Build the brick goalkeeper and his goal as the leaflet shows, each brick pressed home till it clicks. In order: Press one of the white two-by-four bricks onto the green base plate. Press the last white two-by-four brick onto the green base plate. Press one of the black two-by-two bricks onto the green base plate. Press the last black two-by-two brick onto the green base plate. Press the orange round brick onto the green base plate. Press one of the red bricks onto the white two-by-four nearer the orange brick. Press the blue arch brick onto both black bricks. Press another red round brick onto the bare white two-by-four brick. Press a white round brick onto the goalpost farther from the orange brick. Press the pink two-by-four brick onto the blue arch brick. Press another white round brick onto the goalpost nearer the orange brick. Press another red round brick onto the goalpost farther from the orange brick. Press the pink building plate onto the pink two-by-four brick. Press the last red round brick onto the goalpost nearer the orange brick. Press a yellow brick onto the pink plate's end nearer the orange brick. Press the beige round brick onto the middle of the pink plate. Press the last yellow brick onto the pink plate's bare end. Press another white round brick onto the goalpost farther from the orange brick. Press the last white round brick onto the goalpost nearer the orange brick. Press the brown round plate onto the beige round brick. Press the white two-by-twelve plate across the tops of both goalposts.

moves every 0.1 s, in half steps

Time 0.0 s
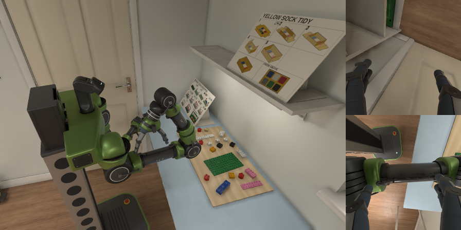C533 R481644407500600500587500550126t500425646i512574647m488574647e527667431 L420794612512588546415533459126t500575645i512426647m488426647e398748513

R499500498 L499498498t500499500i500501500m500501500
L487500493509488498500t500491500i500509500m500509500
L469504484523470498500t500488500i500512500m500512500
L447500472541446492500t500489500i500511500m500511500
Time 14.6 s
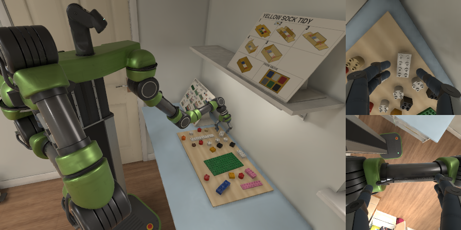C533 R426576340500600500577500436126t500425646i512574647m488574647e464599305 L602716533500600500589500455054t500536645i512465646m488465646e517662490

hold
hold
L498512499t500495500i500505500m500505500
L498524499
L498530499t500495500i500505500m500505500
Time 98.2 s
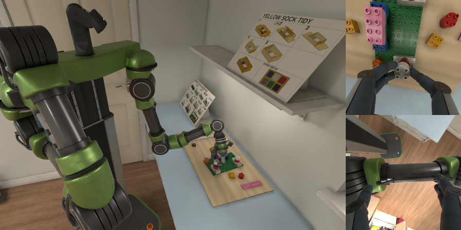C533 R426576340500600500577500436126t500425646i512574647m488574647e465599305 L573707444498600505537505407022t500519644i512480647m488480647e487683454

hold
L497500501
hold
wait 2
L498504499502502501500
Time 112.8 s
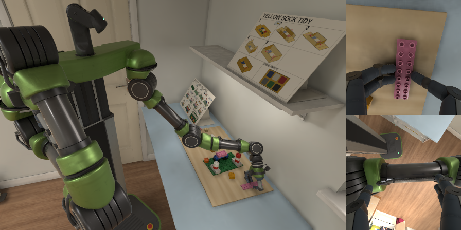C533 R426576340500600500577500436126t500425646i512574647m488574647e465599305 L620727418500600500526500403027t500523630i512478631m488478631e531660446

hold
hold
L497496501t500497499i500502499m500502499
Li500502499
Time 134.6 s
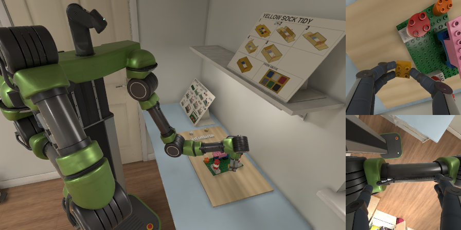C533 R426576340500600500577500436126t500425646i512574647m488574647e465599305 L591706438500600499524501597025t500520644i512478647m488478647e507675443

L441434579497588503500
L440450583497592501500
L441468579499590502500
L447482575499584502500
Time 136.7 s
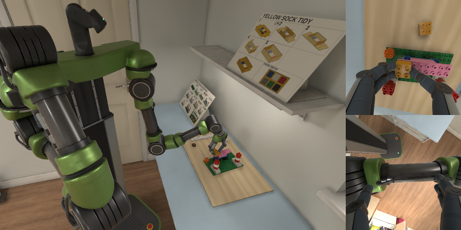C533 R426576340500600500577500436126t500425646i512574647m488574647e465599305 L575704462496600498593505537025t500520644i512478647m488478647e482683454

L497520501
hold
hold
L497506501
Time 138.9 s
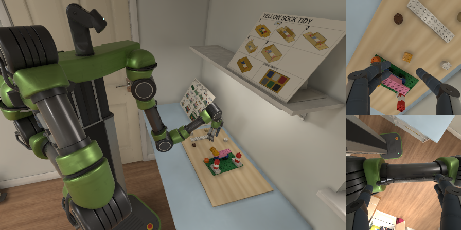C533 R426576340500600500577500436126t500425646i512574647m488574647e465599305 L574695487498600497565504576053t500536646i512465647m488465647e492681460

L496526655504414499500
L496532655504414499500
L496536655506414500500
L497542651504416499500
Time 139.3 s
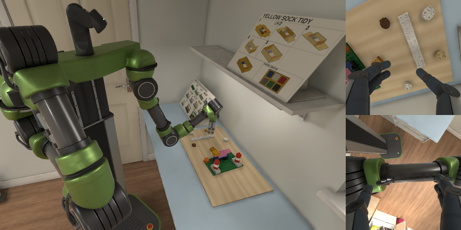C533 R426576340500600500577500436126t500425646i512574647m488574647e465599305 L574701518500600497512503599053t500536646i512465647m488465647e500678469

L496548644504420499500
L496552625504430499500
L494556604504442501500
L496552568504462501500
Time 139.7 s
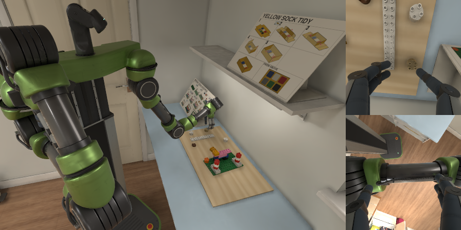C533 R426576340500600500577500436126t500425646i512574647m488574647e464599305 L574708539500600499472501596053t500536646i512465647m488465647e508672479

L498546537502478501500
L499528515
L499512504
hold
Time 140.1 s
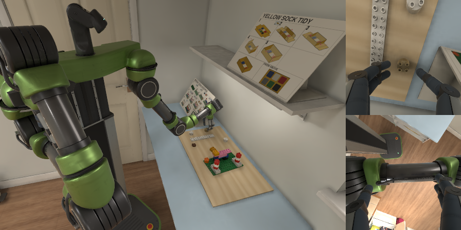C533 R426576340500600500577500436126t500425646i512574647m488574647e464599305 L574716546500600500459500591053t500536646i512465647m488465647e510670482

hold
L498514499t500496500i500504500m500505500
L498528499t500495500i500505500
L498536499t500495500i500505500m500506500
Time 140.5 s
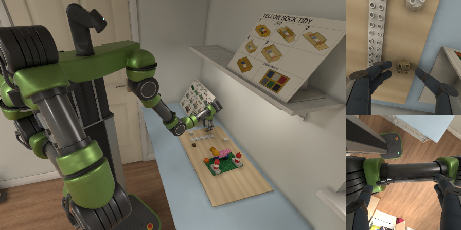C533 R426576340500600500577500436126t500425646i512574647m488574647e464599305 L574719546500600500459500591046t500532646i512469647m488469647e510670482

L496530499t500495500i500506500m500506500
L498518499t500495500i500506500m500506500
Lt500495500i500506500m500506500
Lt500494500i500506500m500506500
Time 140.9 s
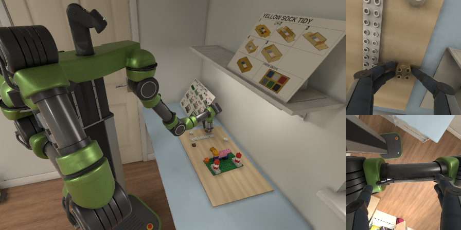C533 R426576340500600500577500436126t500425646i512574647m488574647e464599305 L574723546500600500459500591034t500526646i512475647m488476647e509670482

Lt500495500i500506500m500506500
Lt500494500i500506500m500506500
L498494499t500494500i500506500m500506500
L497474497500496500500t500498499i500502499m500502499
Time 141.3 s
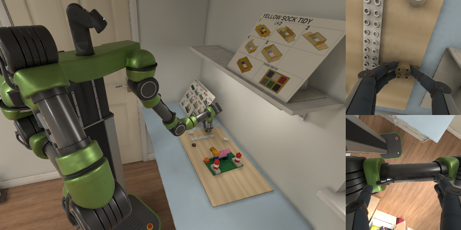C533 R426576340500600500577500436126t500425646i512574647m488574647e464599305 L574722546500600500459500591025t500522646i512480647m488480648e509670482

L498450489501488498500t500488495i500509496m500510496
L502432463504464495500t500478490i500517493m500518493
L505430434506440487500t500472486i500522491m500523490
L507438410514432465500
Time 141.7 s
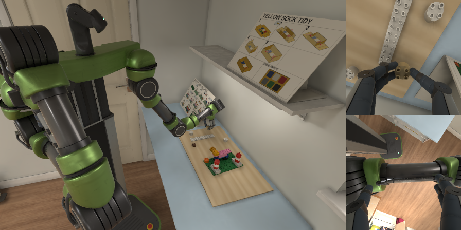C533 R426576340500600500577500436126t500425646i512574647m488574647e464599305 L575711539505600503439500579022t500520644i512481646m488481647e510670480

L507450397524436441500t500474488i500522491
L504462396521440425500
L502470401509438417500
L500476413491434415500
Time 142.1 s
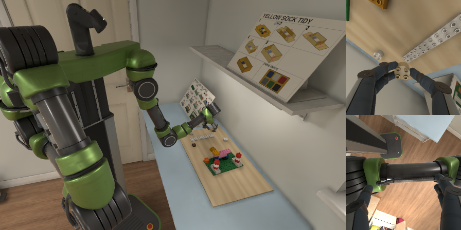C533 R426576340500600500577500436126t500425646i512574647m488574647e464599305 L577705521543588523419526552022t500519644i512481646m488481647e496679467

L500484424475430418500
L503488434462426426500
L503490440451426433500
L503490446440424442500
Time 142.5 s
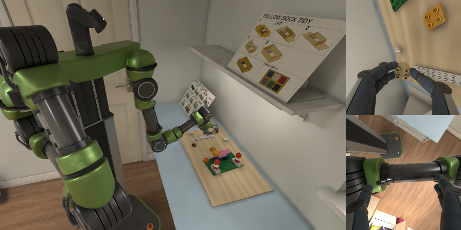C533 R426576340500600500577500436126t500425646i512574647m488574647e465599305 L579703511565570529425564513022t500519644i512481646m488481647e482683460

L503490448433424450500
L504490451425424460500
L506492451421424471500
L507492449417426483500
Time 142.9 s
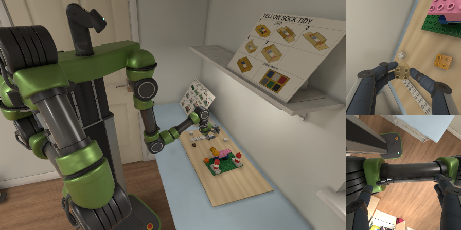C533 R426576340500600500577500436126t500425646i512574647m488574647e465599305 L580701501568566532456571445022t500519644i512481646m488481647e478684458

L509490448414426492500
L508490444412428504500
L510490438415430515500
L512490426420432532500
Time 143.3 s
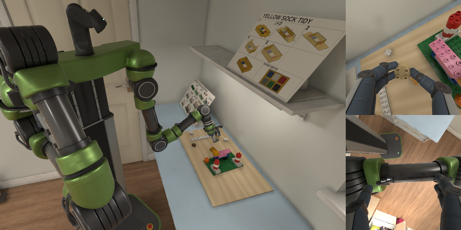C533 R426576340500600500577500436126t500425646i512574647m488574647e465599305 L582700492556580523485537408022t500519644i512481646m488481647e482683461

L516490415428434545500
L517492406443438555500
L517494406462444561500
L514498416480454559500t500476489i500523491m500524490
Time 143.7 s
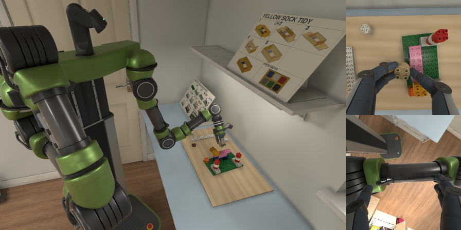C533 R426576340500600500577500436126t500425646i512574647m488574647e465599305 L584699474518598505521501402022t500519644i512481646m488481647e494680463

L512502434492462550500
L507510456498472531500
L502516475499482515500
L498514489501490504500
